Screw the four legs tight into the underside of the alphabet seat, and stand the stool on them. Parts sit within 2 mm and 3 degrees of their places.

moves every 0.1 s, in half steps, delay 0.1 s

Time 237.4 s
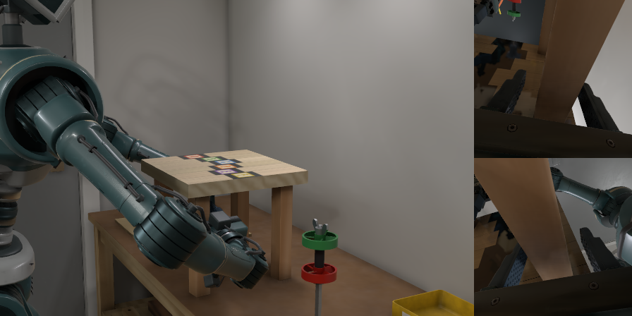C511 R477590578448469580416500445070e476571474 L506588630553482417584499554070e407568676

R510504488499504498500 L492506512502494501500
R519508476495510496500 L485508523506490502500
R527510464491516495500 L476508539507488504500
R534508454491522495500 L469508549508488507500
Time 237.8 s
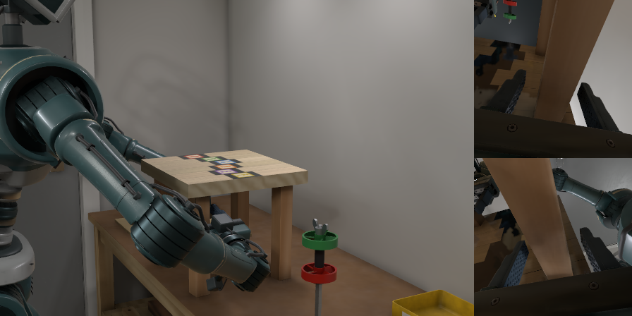C511 R480591574451472583414500449070e476570472 L504589633557484419582498558070e404568678

R530506446489526495500 L455508554510484509500
R519504441487526496500 L445504555511480512500
R512502437487528496500 L433500558513476512500
R509500434487530496500 L427500558513474512500
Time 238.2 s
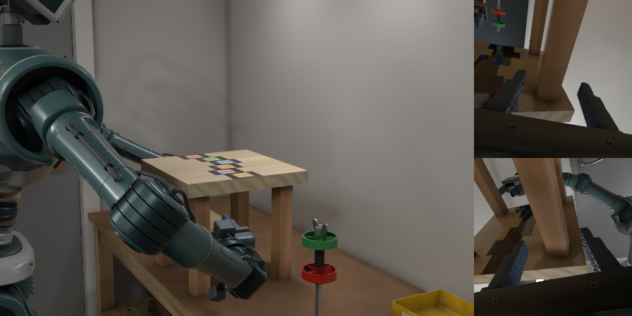C511 R485592563467482592406499466070e471561461 L494591645568495427574499568070e390564686

R507500431487530496500 L425500557513474514500
R505500431486530498500 L428500554513476514500
R505500431486530498500 L441498545509482511500
R506500435486528498500 L458500531506486508500
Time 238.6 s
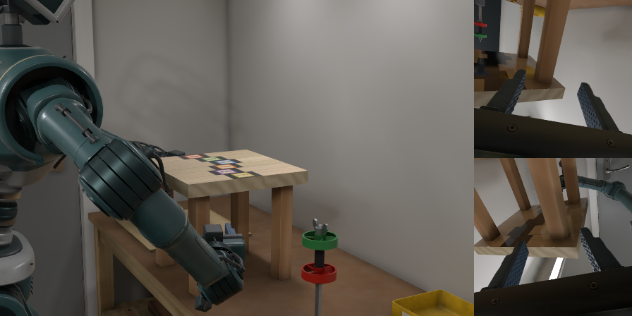C511 R487593548488492599401499488070e464546450 L479591657580509441560499580070e368555692

R507500448488522497500 L479500515
R505500462492516498500
R502500480
hold
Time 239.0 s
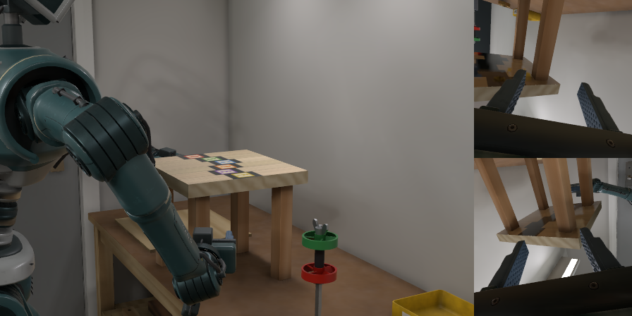C511 R487593538503500600400500503070e460532447 L475591660582511444556499583070e361551692

hold
hold
hold
hold
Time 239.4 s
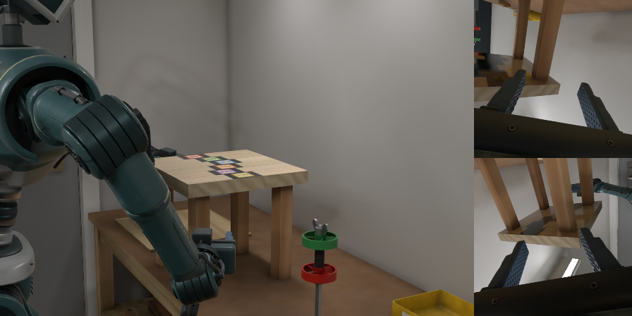C511 R487593537503499600400500503070e460532447 L475591660582511444556499583070e362552692

hold
hold
hold
hold
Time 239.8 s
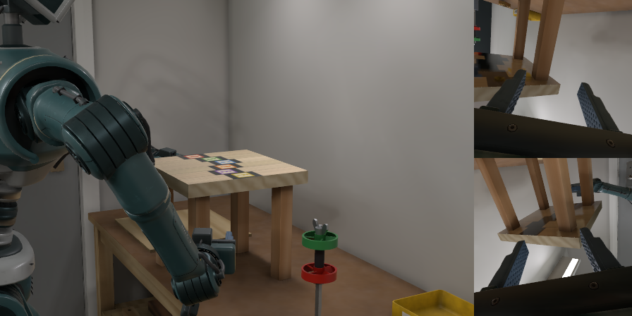C511 R487593537503499600400500503070e460532447 L475591660582511444556499583070e362552692

done
